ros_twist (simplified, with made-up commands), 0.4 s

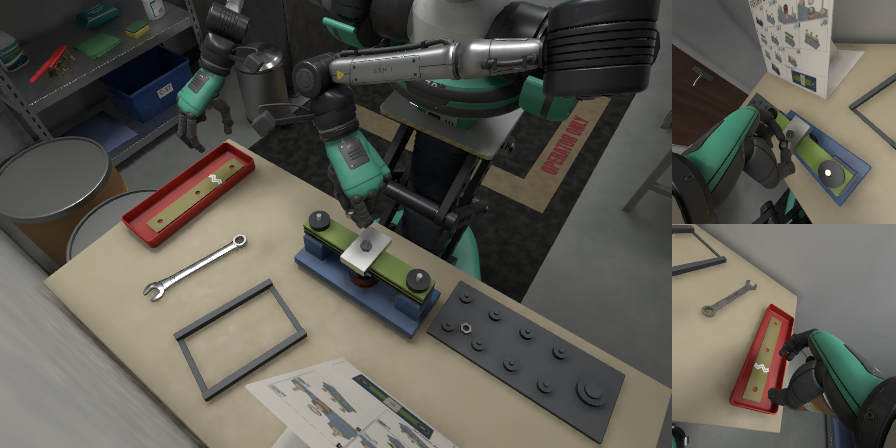R 402 -339 953, -1 1 -100, 98 -20 -1, 54, tips 15 12 125, 24 81 125, 7 81 125, -10 40 66, -22 39 60. L 430 39 1001, -1 1 -100, -37 -93 -1, 5, tips 18 -32 106, 18 -60 108, 7 -45 63, -10 -42 56, -22 -42 51. Base. Camera 772 282 1542, -46 -38 -80, -60 80 -3

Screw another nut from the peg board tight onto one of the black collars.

right_twist: {linear: {x: 0.000, y: 0.000, z: 0.000}, angular: {x: 0.00, y: 0.00, z: 0.00}}
right_gripper: {position: 0.054}
right_thumb: {thumb_x: 0.000, thumb_y: 0.000, thumb_z: 0.000}
right_index: {index_x: 0.000, index_y: 0.000, index_z: 0.000}
right_middle: {middle_x: 0.000, middle_y: 0.000, middle_z: 0.000}
right_ring: {ring_x: 0.000, ring_y: 0.000, ring_z: 0.000}
right_little: {little_x: 0.000, little_y: 0.000, little_z: 0.000}
left_twist: {linear: {x: 0.001, y: -0.109, z: -0.054}, angular: {x: -0.01, y: -0.01, z: 0.23}}
left_gripper: {position: 0.000}
left_thumb: {thumb_x: 0.000, thumb_y: 0.000, thumb_z: 0.000}
left_index: {index_x: 0.000, index_y: 0.000, index_z: 0.000}
left_middle: {middle_x: 0.000, middle_y: 0.000, middle_z: 0.000}
left_ring: {ring_x: 0.000, ring_y: 0.000, ring_z: 0.000}
left_little: {little_x: 0.000, little_y: 0.000, little_z: 0.000}
cmd_vel: {linear: {x: 0.000, y: 0.000}, angular: {z: 0.000}}
